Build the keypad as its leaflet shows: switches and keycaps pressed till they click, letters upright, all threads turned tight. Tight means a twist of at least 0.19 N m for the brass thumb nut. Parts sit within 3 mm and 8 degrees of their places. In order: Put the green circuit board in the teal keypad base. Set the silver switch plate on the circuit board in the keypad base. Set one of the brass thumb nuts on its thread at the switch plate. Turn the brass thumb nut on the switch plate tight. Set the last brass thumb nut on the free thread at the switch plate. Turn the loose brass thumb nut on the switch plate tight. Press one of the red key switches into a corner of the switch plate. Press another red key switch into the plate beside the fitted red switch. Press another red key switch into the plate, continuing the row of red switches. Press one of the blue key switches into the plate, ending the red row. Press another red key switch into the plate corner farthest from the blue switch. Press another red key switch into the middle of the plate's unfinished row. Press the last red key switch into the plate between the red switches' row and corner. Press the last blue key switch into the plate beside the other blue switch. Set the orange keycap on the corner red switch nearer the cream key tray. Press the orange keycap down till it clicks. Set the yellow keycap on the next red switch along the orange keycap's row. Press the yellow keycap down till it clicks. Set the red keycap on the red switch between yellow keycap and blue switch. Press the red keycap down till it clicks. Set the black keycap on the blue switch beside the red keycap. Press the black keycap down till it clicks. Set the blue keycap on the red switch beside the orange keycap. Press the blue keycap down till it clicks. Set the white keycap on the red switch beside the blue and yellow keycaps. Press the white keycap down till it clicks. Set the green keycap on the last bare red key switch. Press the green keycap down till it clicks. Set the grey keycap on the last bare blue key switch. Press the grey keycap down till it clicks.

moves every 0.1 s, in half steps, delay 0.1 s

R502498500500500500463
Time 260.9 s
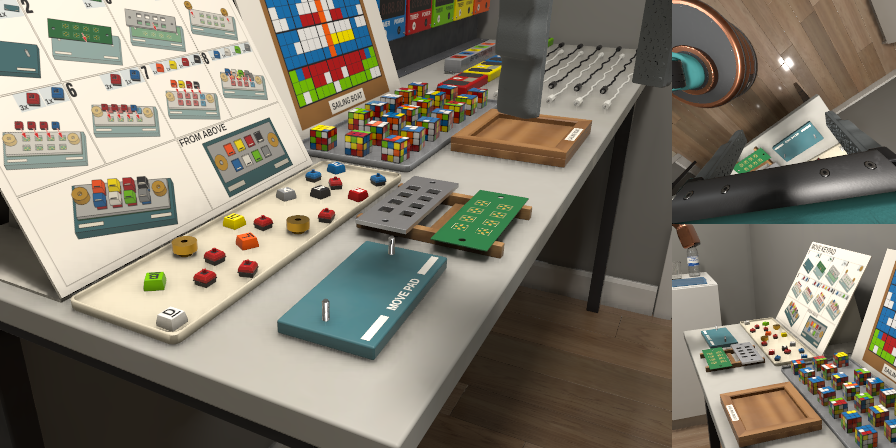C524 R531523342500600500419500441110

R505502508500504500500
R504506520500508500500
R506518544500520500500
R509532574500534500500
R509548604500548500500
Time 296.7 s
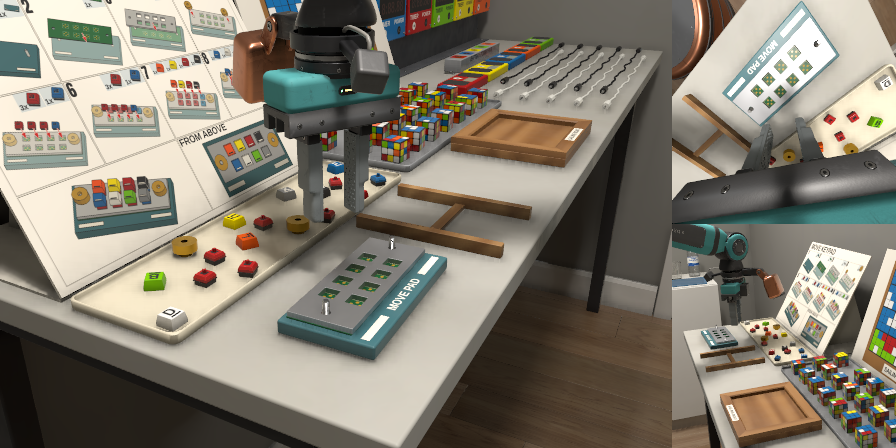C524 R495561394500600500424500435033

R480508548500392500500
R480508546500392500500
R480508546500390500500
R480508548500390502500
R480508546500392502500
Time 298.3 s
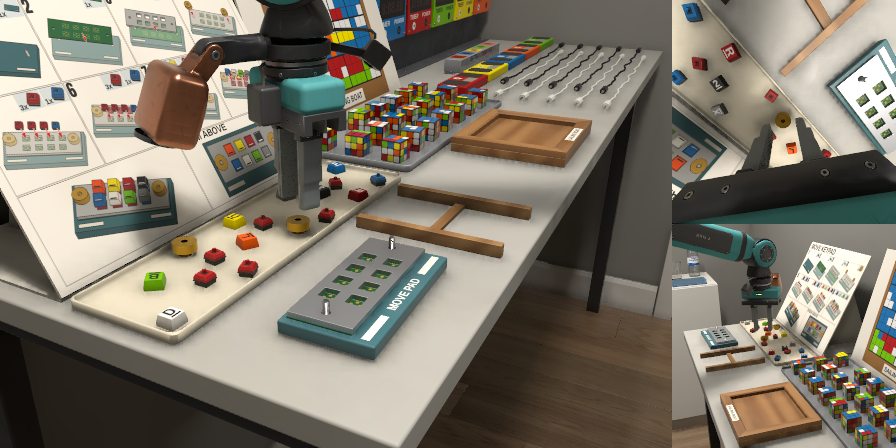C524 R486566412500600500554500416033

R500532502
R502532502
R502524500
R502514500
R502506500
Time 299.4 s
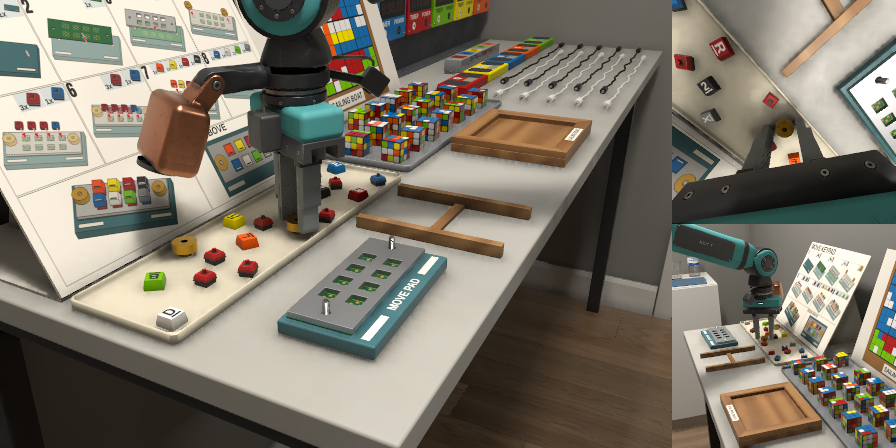C524 R486572412500600500554500416024

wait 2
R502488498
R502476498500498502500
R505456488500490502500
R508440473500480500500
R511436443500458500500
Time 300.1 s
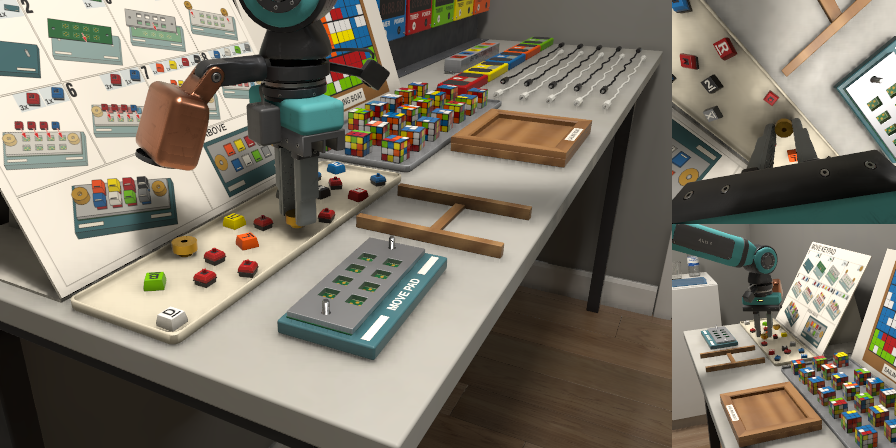C524 R486569412500600500555500416024

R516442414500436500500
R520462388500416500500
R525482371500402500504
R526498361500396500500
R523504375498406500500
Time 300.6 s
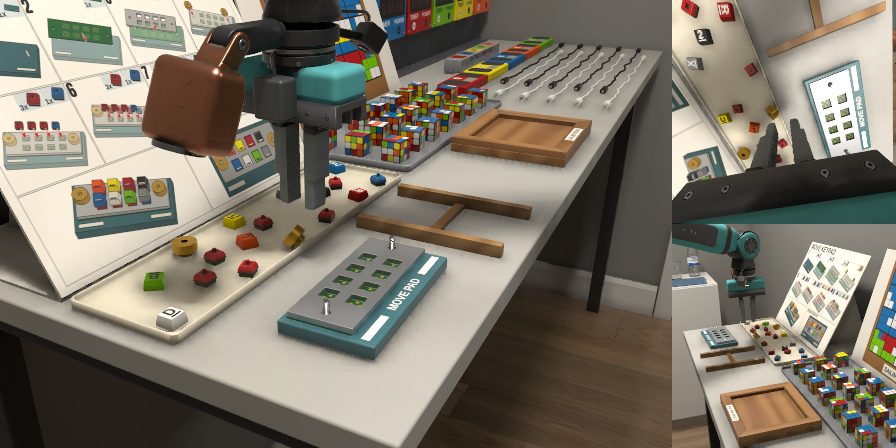C524 R489560393500600501589501454019

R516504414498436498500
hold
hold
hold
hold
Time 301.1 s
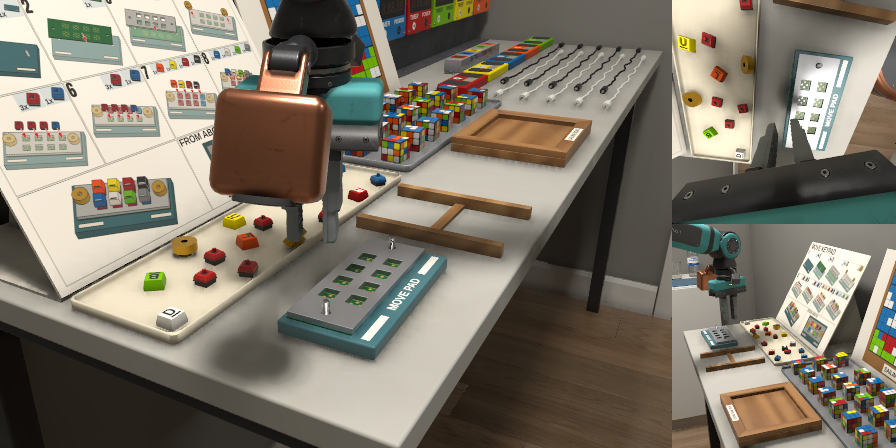C524 R491561379500600500599500488019

R502498500500498500514
R501498506498490500500
R497500514492478501500
R493504531484458499500
R490506545478436498500
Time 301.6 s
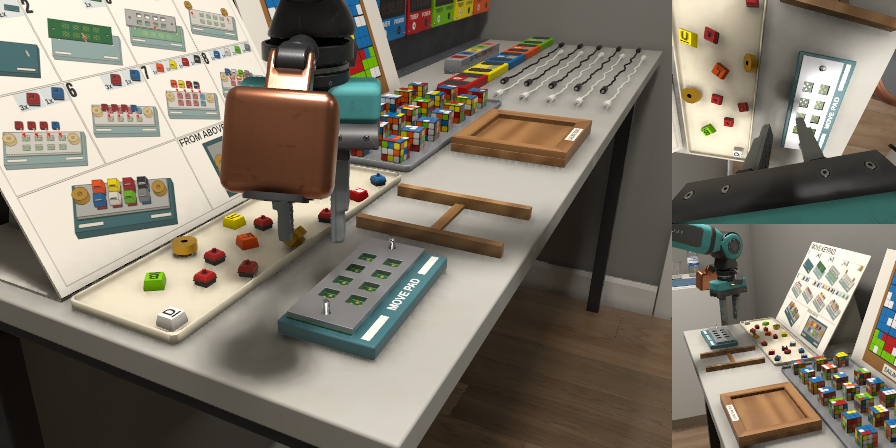C524 R491561381500600497600499498033

R485510558472418497500
R482510564469406493500
R480512568469400487500
R480512568470398483500
R482512566474400478500
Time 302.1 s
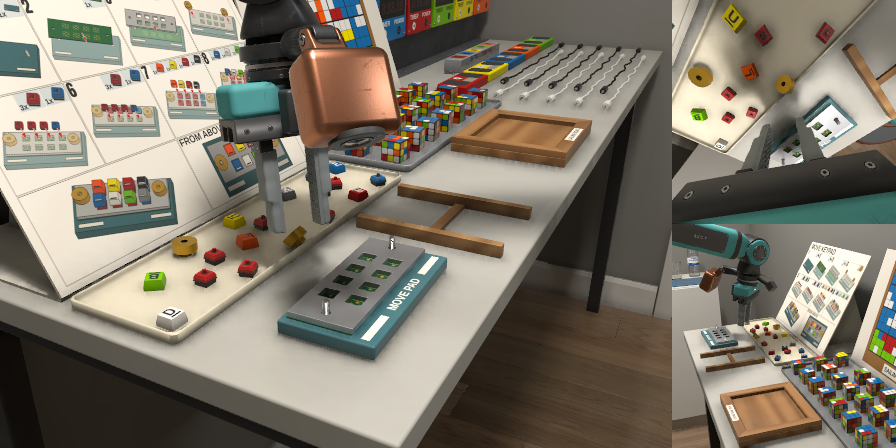C524 R487564393514597480582499557033

R485512562478408478500
R488508549484426481500
R493504535489448485500
R498500518495470490500
hold
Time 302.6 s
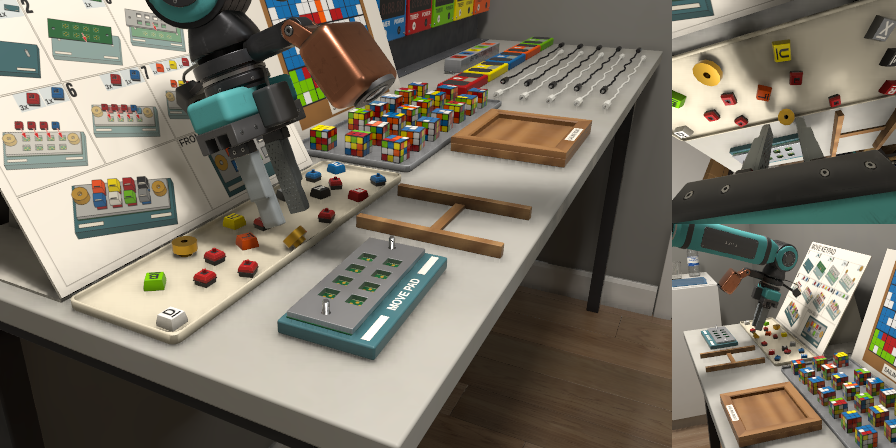C524 R484566403535592481546501589033

R502498504500494498500
hold
hold
hold
R504508500500504500500
R506518499500506500500
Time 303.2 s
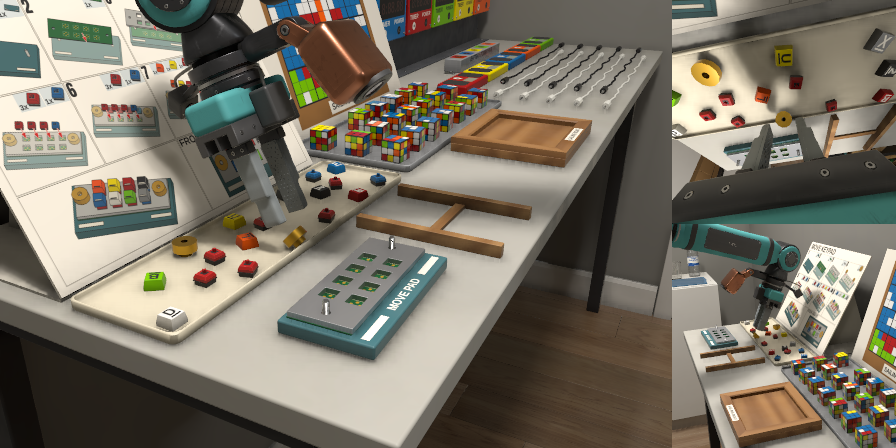C524 R484566403536591482544500590033

R508524497
R510522497
R510516495
R508512497
R508508497
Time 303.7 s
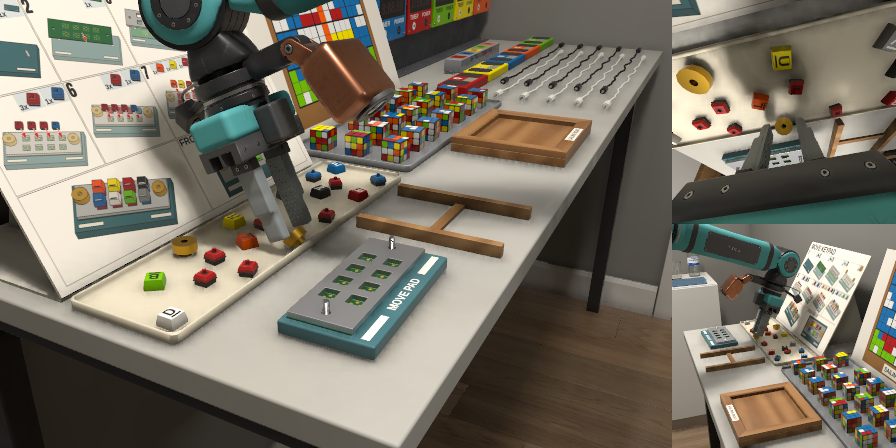C524 R485571403536591481546500589033

R506506497
hold
hold
hold
hold
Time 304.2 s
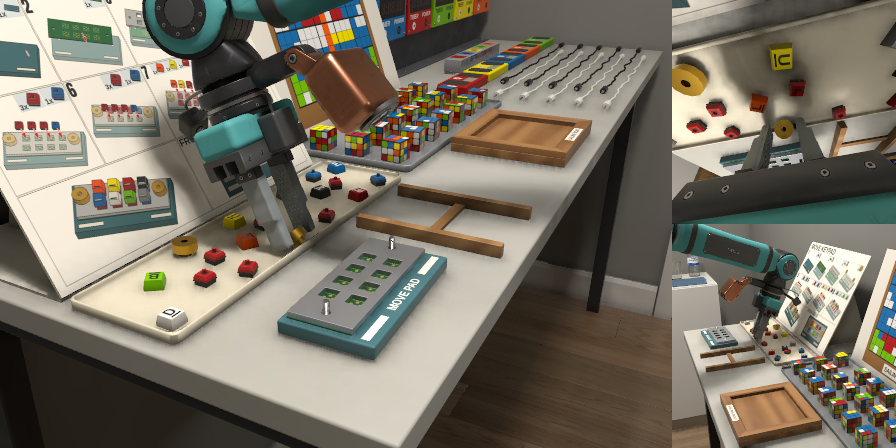C524 R486572402536591481546500589033

R502498500500500500486
hold
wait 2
R502494500
R502492500
R502486502505500508500
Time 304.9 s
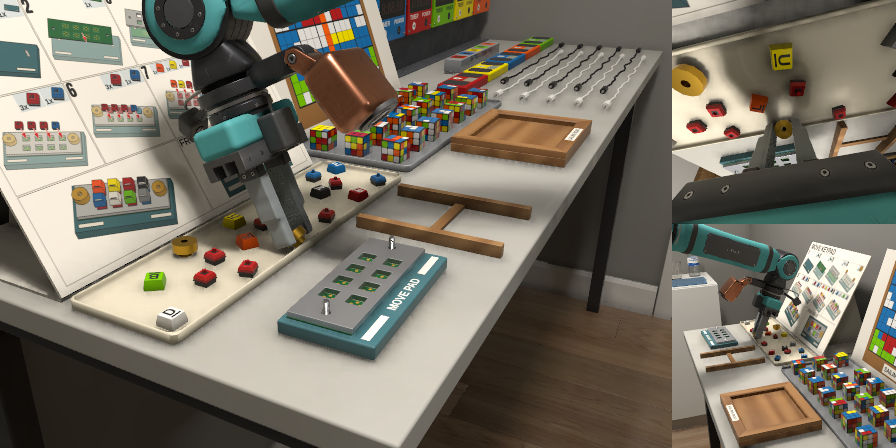C524 R486572403536591481546500589023

R502482504510500517500
R501480508517500535500
R497484514529500554500
R494490519537500571500
R492494521544500582500
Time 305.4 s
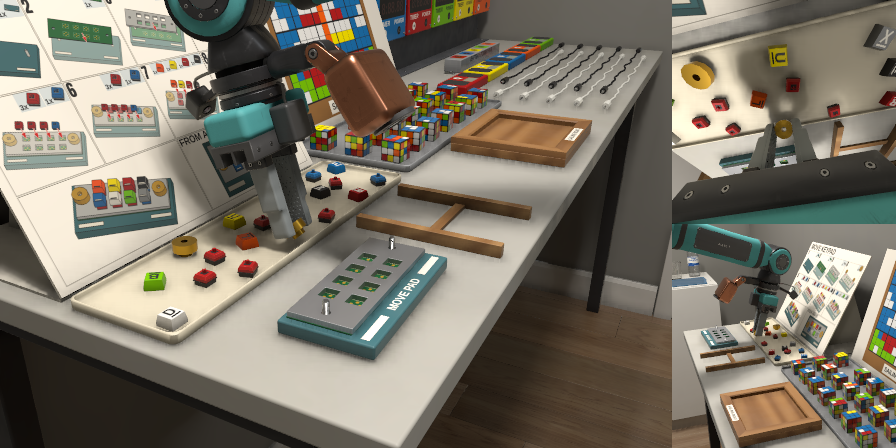C524 R485570404518598491547500589023

R492498519544500582500
R493504517537500571500
R497508510527500554500
R498510504
R500510502
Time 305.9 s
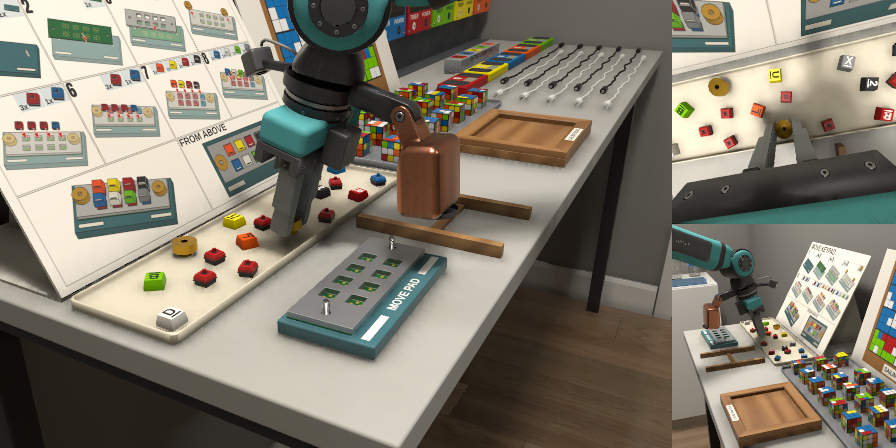C524 R484571408471594516547500588023

R500508502503500506500
R502504500
R504502500
hold
hold
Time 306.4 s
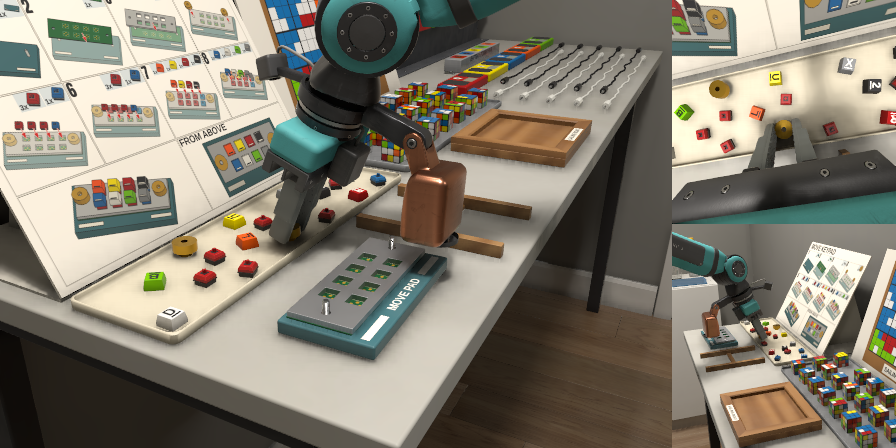C524 R483572408467593518547500588023

R504498500
R504498500500500500510
hold
R502496500
hold
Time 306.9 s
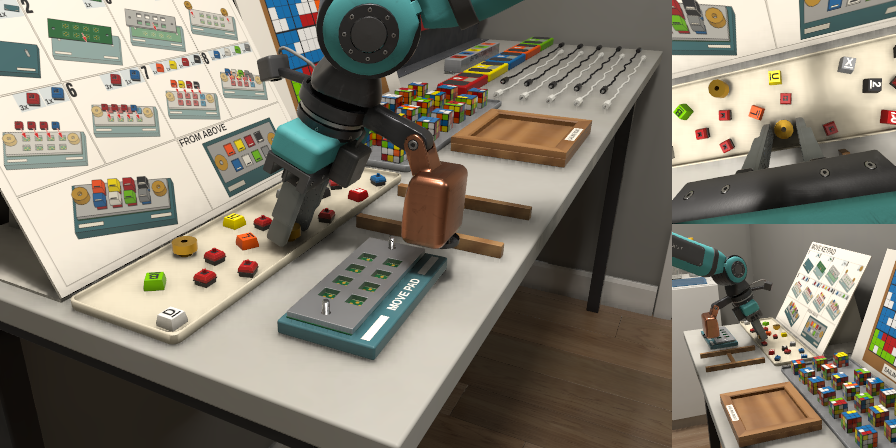C524 R484572408467593518547500588033

R502496500500500498500
R502496500495500488500
R502496500488500477500
R500496500483500467500
R500496500478500462500
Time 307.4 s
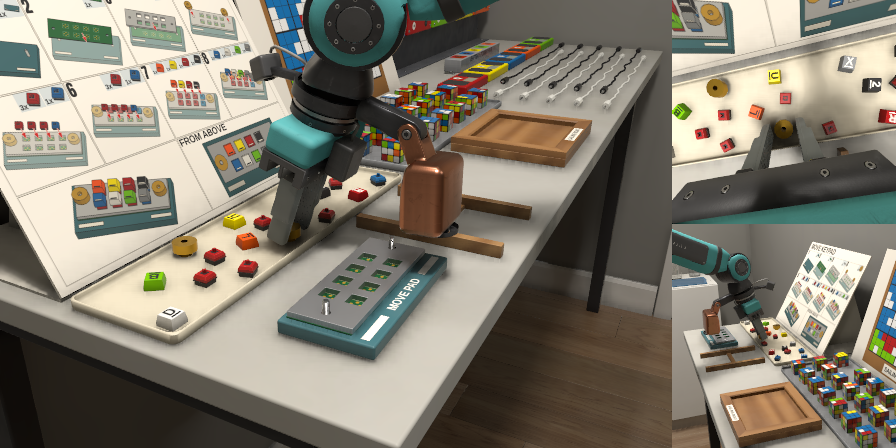C524 R483572408476596513547500588033

R500496498478500462500
R502496498481500464500
R502496500486498473500
R502496500490500481500
hold
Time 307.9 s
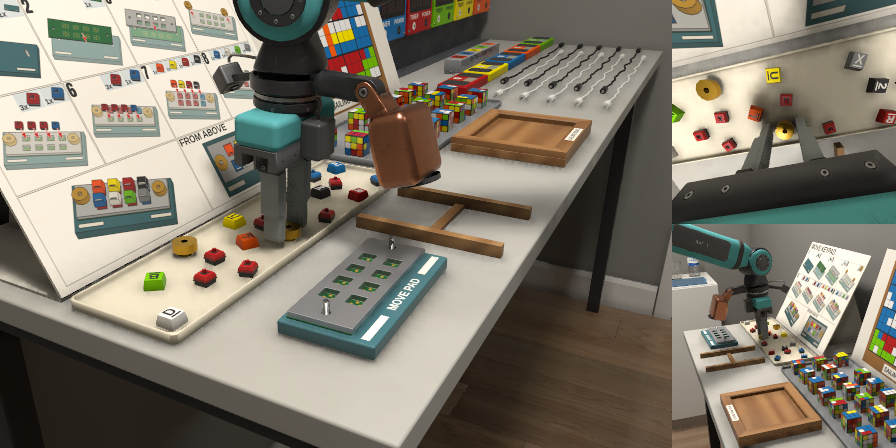C524 R483572408497600502547500588033

hold
hold
hold
R506498499
hold
R506498497
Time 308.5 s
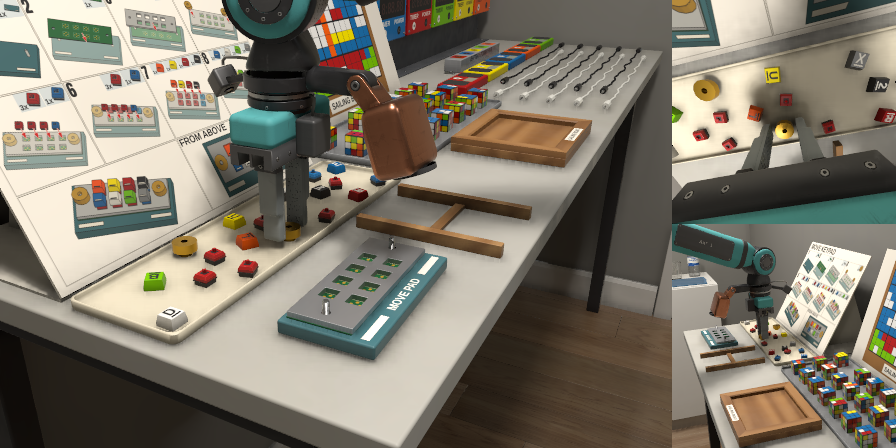C524 R483572408500600500547500588033

hold
hold
hold
R504496500500500500486
hold
hold
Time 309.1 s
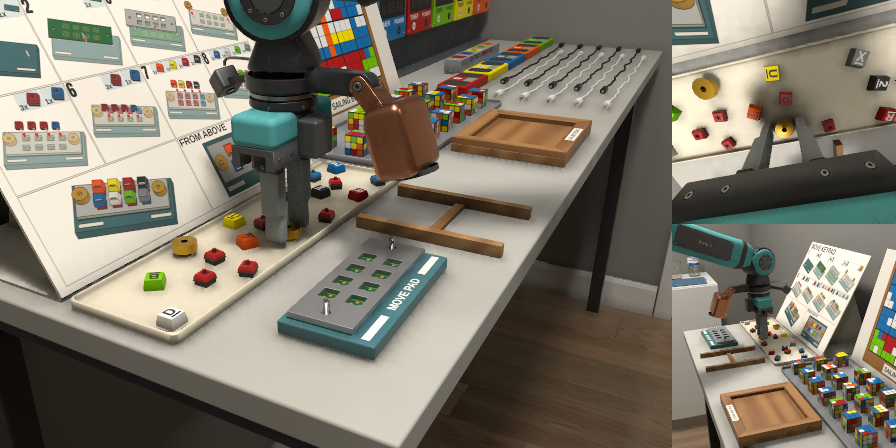C524 R484572408500600500547500588023

hold
R502496500
R502490500
R502480500
R503464494500502500500
R506448481500508500500
R512440457500522500500
